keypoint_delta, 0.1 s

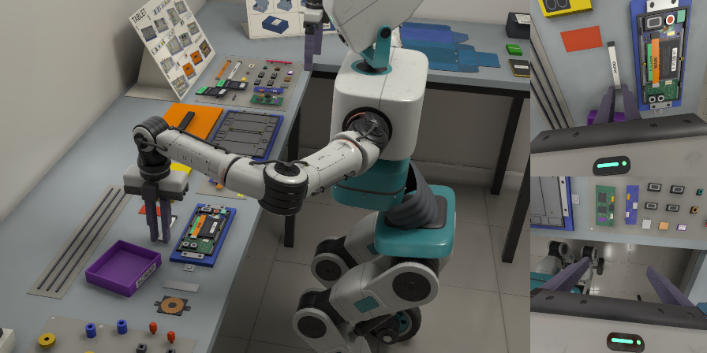R 162 762 1887, 0 100 0, 26 0 96, 128. L -220 887 1138, 0 100 -1, 98 0 -20, 17. Base. Camera 1726, 1 54 84, 100 -2 0

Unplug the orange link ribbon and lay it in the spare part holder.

R500500500 L514471497 B500500500
